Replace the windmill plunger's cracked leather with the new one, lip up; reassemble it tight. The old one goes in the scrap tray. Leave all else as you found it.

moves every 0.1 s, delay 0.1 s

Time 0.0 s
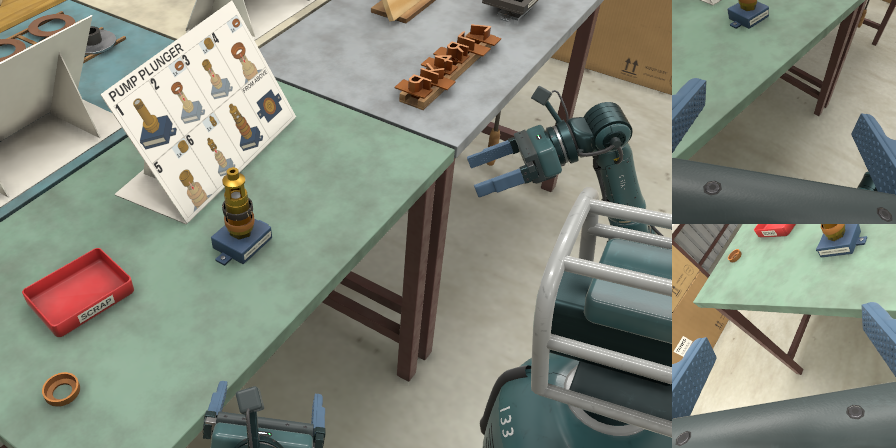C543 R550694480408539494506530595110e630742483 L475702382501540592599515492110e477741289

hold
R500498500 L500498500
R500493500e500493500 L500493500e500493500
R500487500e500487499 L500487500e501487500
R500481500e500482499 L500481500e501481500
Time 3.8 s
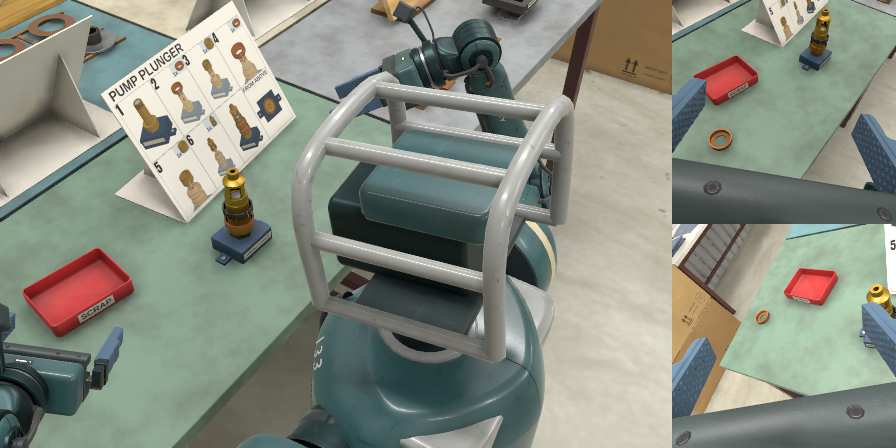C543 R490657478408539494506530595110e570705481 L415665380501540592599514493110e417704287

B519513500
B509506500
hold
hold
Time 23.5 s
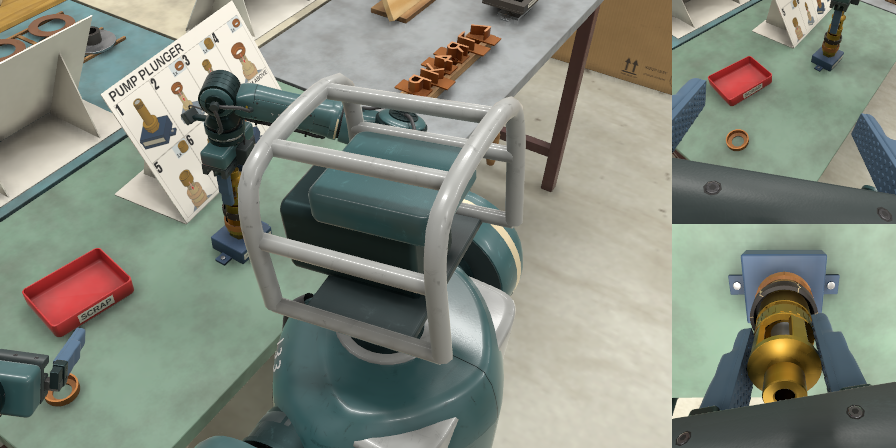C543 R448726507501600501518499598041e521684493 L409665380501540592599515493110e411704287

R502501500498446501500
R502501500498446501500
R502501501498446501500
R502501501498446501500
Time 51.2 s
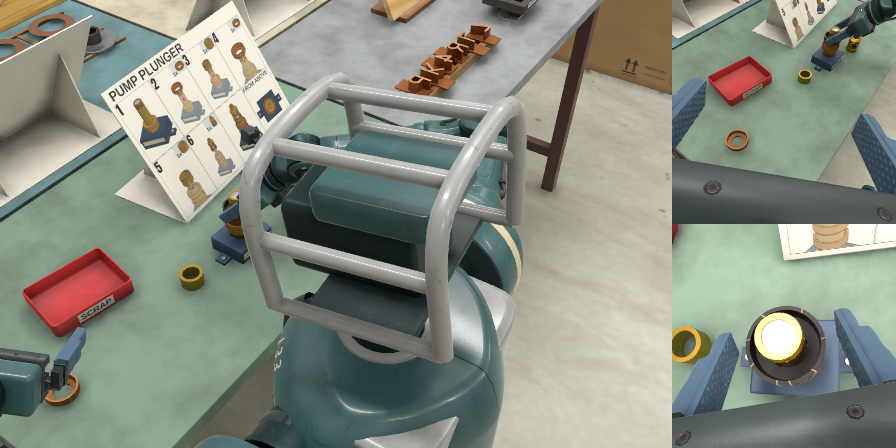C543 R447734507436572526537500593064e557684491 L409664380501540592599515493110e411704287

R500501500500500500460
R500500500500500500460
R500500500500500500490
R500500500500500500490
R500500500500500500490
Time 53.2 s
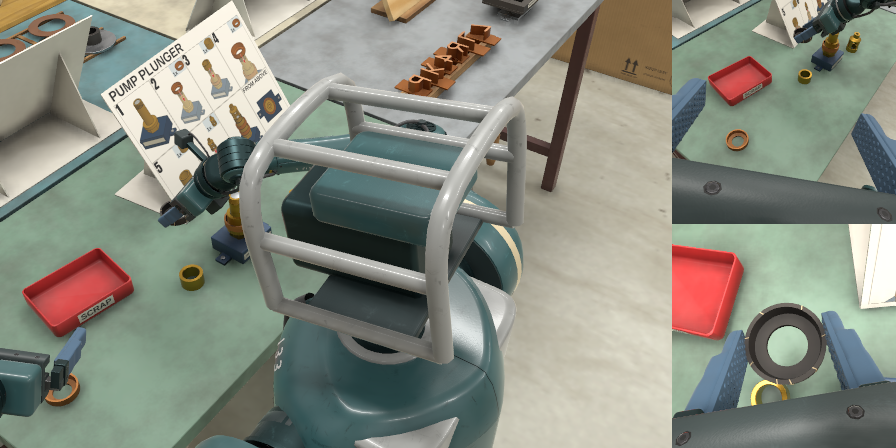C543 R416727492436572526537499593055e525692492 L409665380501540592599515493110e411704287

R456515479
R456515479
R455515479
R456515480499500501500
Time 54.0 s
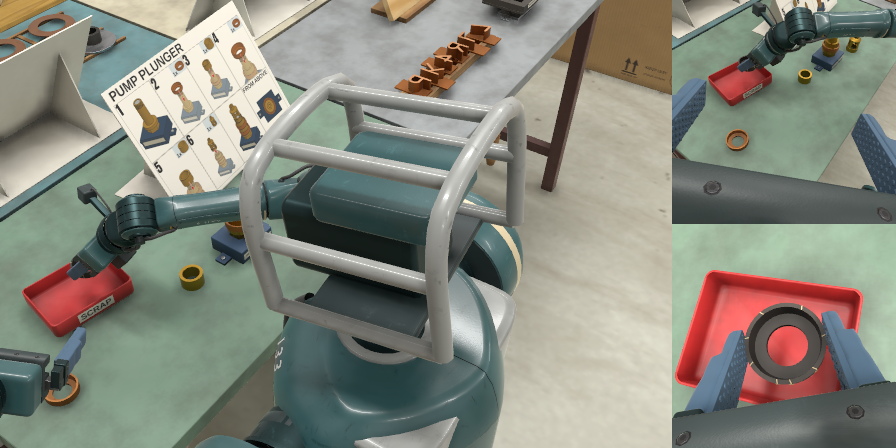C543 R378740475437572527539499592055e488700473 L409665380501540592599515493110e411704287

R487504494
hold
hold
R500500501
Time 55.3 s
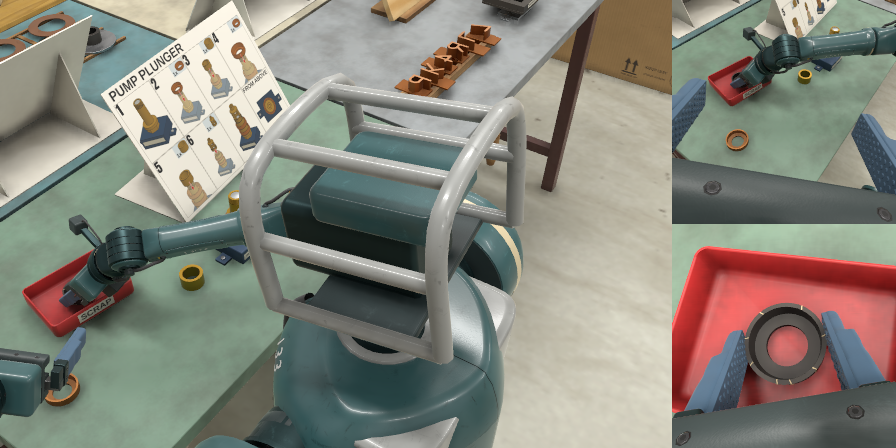C543 R375753473436572527539500592055e485705467 L409665380501540592599515493110e411704287

hold
hold
hold
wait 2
R501491501
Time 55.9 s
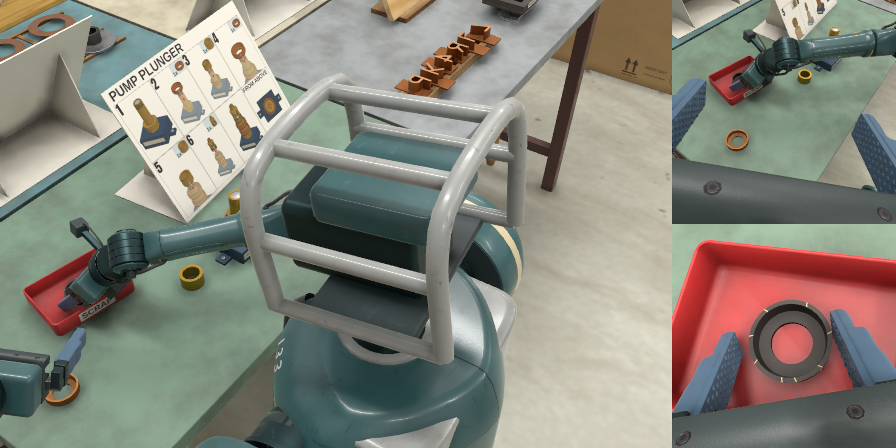C543 R375754473436572527538499593067e485705467 L409664380501540592599515493110e411704287

R501478500499500500508
R500469494500498501500e502486510
R502471487500494501500
R504483476500489502500
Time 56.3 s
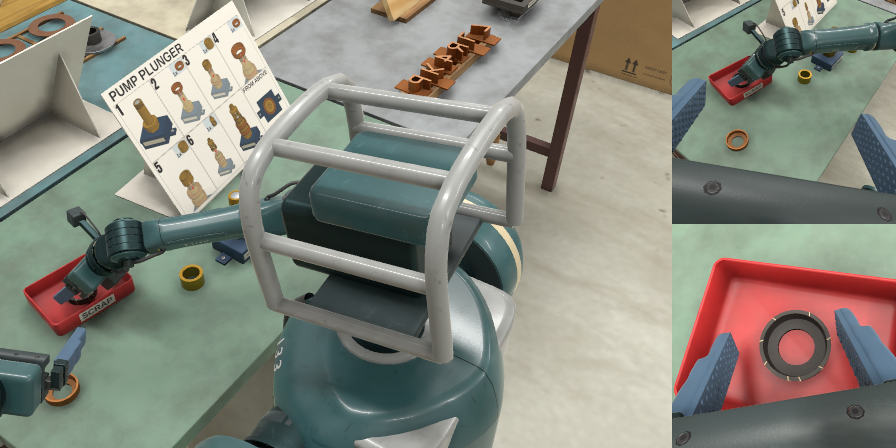C543 R376745471435571525536500593075e486700471 L409664380501540592599515492110e411704287

R505495466500485503500
R506502461500483503500
R506502461500482504500
R507502460500482504500
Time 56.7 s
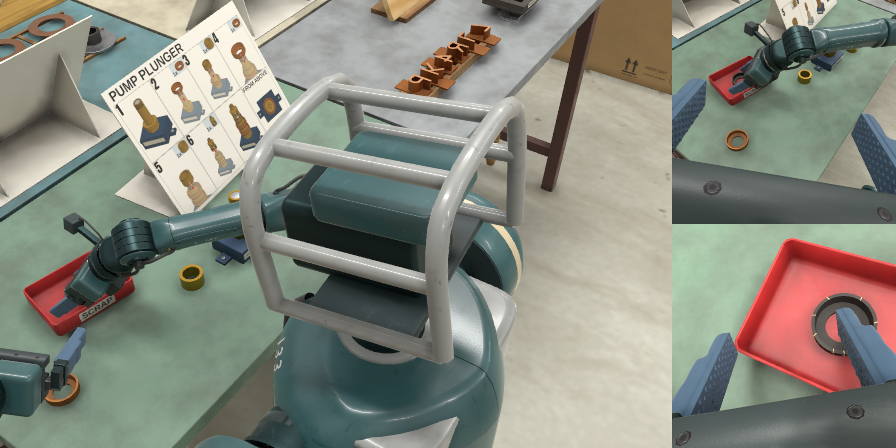C543 R378742456428569509514501599075e490703473 L409665380501540592599515492110e411704287

R507503460500482503500
R507502460499482503500
R507502460499482503500
R508503460500482504500e500499501
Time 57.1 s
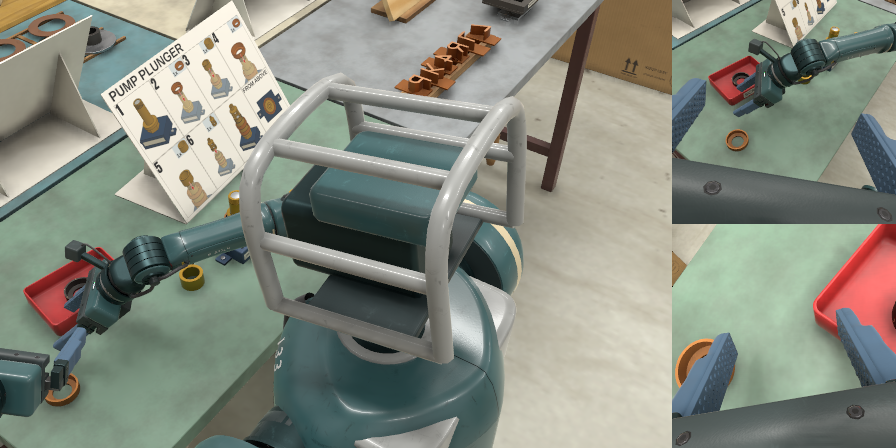C543 R382743438425565488486501599075e492705474 L409665380501540592599515492110e411704287

R508502462500483504500
R506501469500486503500
R505501477499490502500
R503501488499495501500
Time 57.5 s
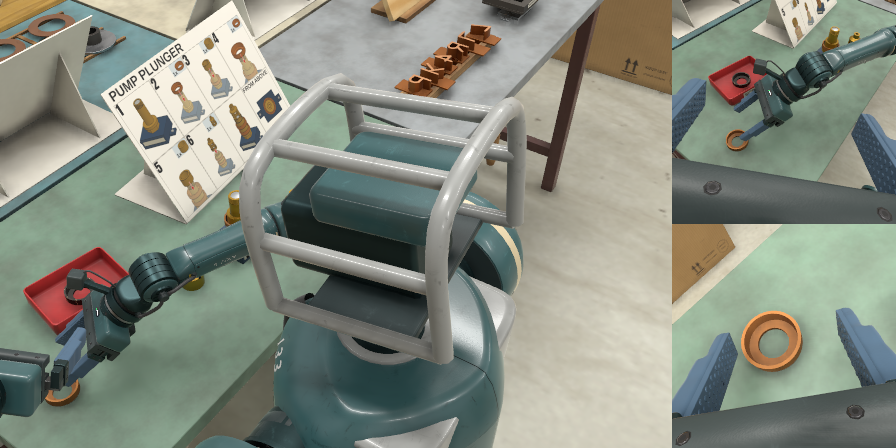C543 R385744423426561471464500593075e492704474 L409665380501540592599515492110e411704287

R501501496500498500500
hold
hold
R495507499
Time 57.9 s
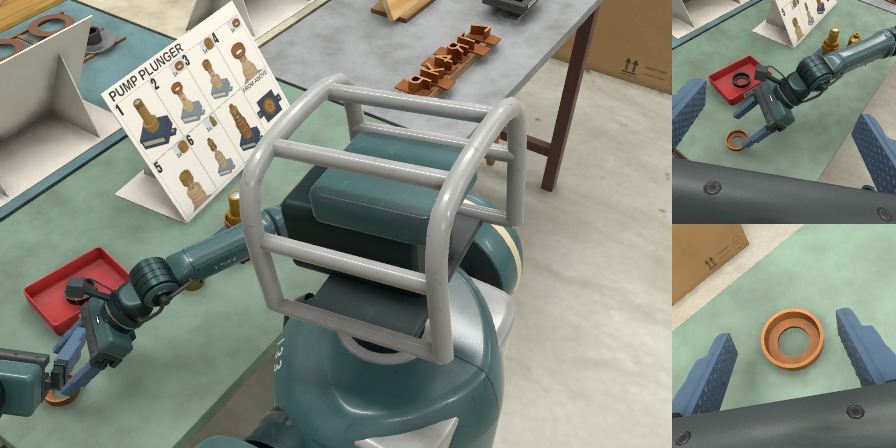C543 R385745421427561469461500592075e492704473 L409665380501540592599515493110e411704287

R490514497
R490518496
R492519497
R495516499
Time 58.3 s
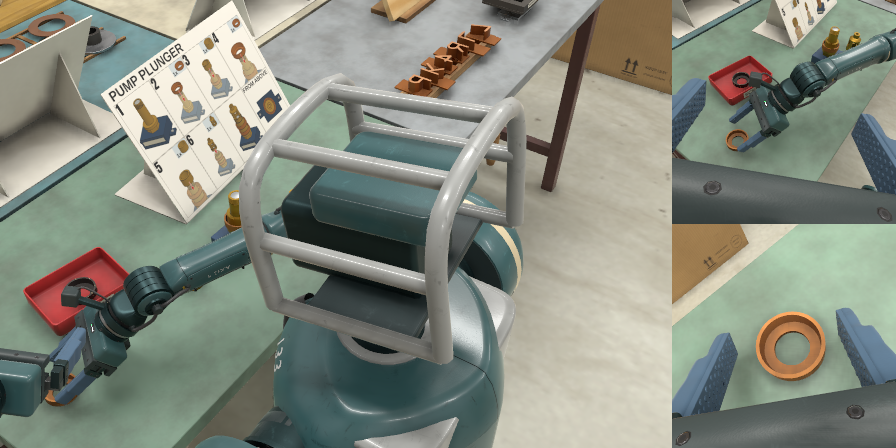C543 R382751420427561469460500592075e488707469 L409665380501540592599515493110e411704287

R498511500500500500460
R500506500500500500460
R501503500500500500460
R500501500500501500460
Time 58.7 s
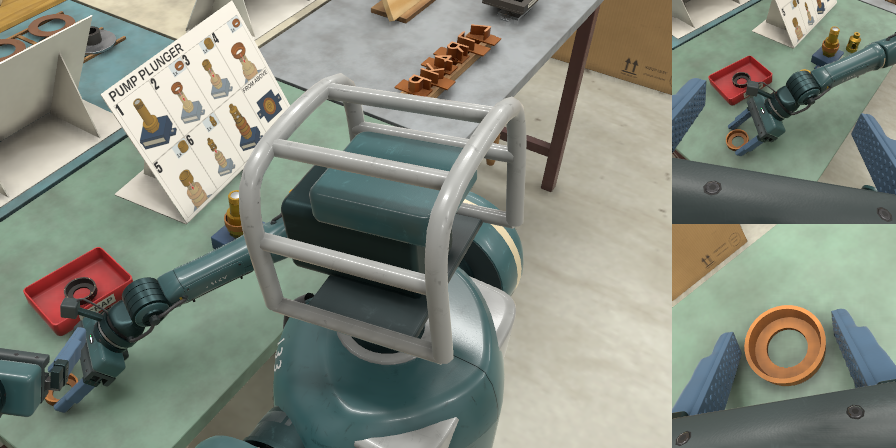C543 R381755420427561469460500592060e488708468 L409665380501540592599515493110e411704287

R500500500500501500460
R500500500500500499490
R500500500500500500490
R500500500500500500490
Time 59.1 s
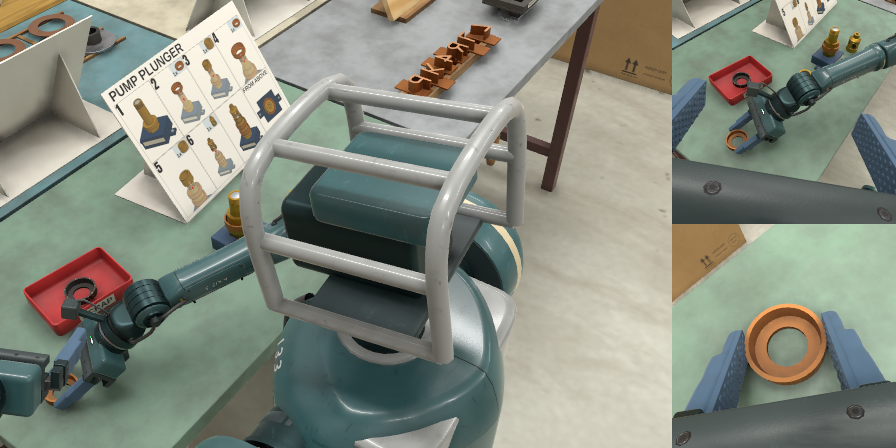C543 R381755420427561469461500592055e488709468 L409665380501540592599515493110e411704287

hold
hold
hold
R501488502
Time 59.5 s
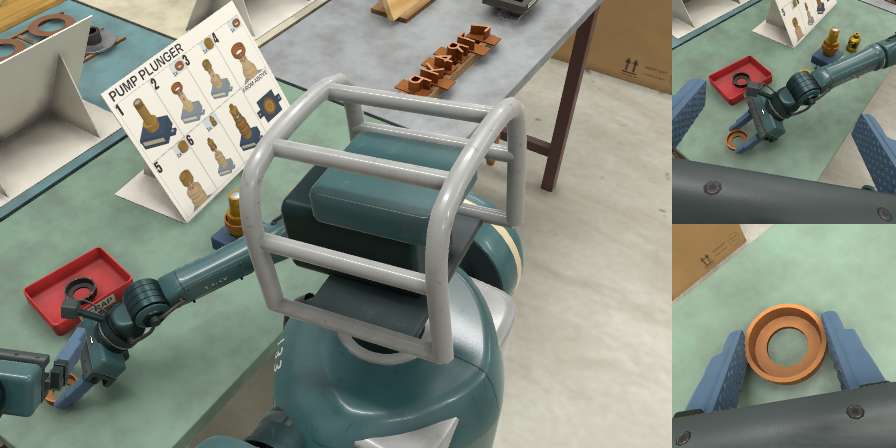C543 R381755420427561469461500592055e488708468 L409665380501540592599515493110e411704287

R505476507500501500500
R514474520500504500500
R524478533500508500500
R530481540500510500500e535493527
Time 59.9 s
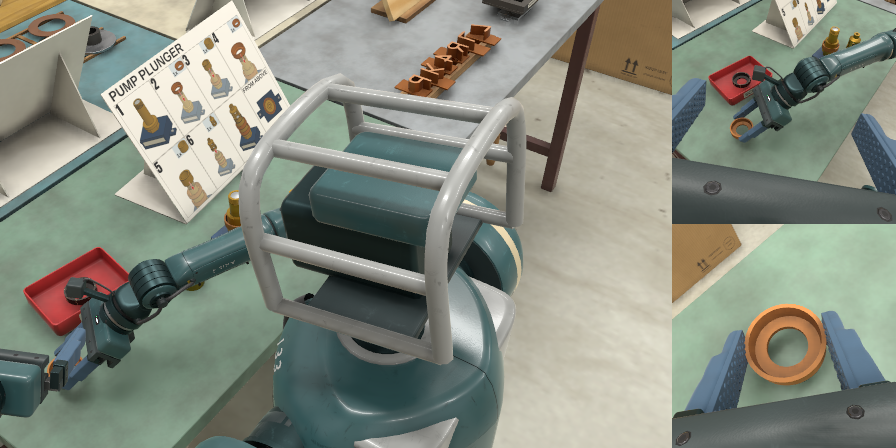C543 R387745428425561474467500594055e495705475 L409665380501540592599515492110e411704287

R532484542500510500500e538491526
R532485543500509500500
R533485543501510500500
R533485543501510500500
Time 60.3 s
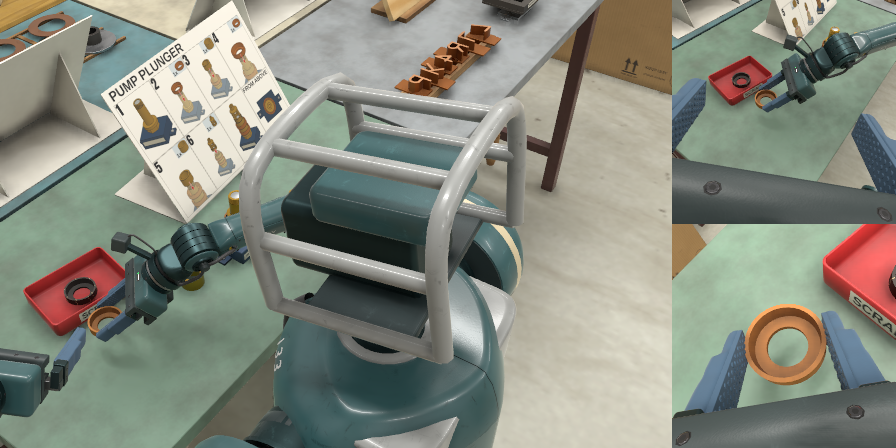C543 R401738447422561486482500598055e513702486 L409665380501540592599515492110e411704287

R533485543500510500500
R533485543500510500500e540484513
R533485543500510500500e539481511
R532484543500510500500e539481508
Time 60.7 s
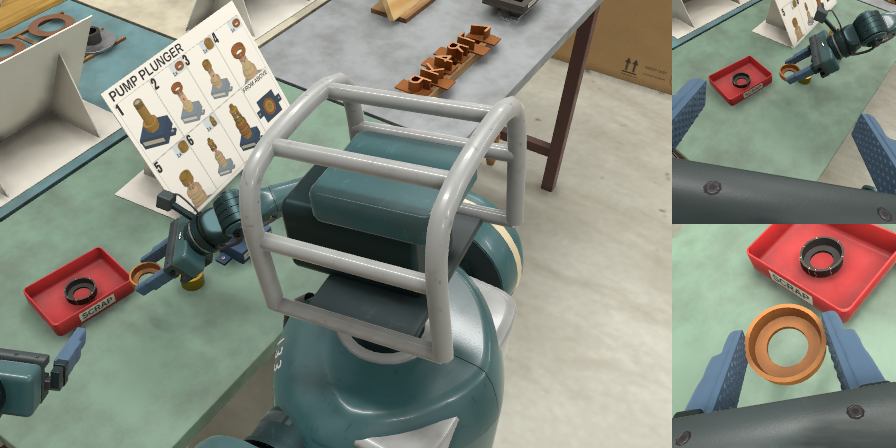C543 R416731466421561498497500600055e531695492 L409665380501540592599515492110e411704287

R532484543500510500500
R533484543500510500500
R533485542500510499500
R533485542500510499500
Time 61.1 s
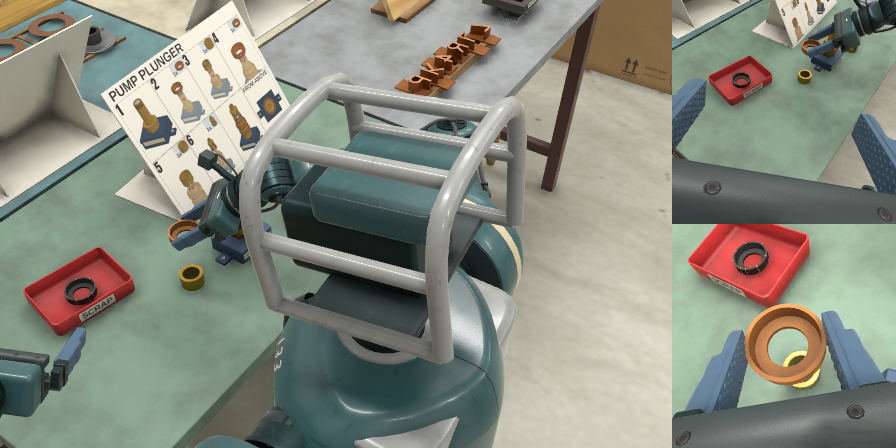C543 R430724485422561510513500599055e548687493 L409664380501540592599515492110e411704287

R533485542500510500500
R533485543501510500500
R530488539501511500500
R520498526500511500500
